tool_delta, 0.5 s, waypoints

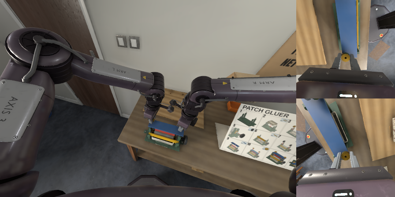R 185 506 261, 0 100 0, 59 0 81, 26. L 25 506 311, 0 100 0, -47 0 -88, 27. Base. Camera 1451, 0 73 69, 100 0 0

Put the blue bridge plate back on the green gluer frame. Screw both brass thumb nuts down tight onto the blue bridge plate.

R499499501500500635474 L500500500500499634474 B500500500
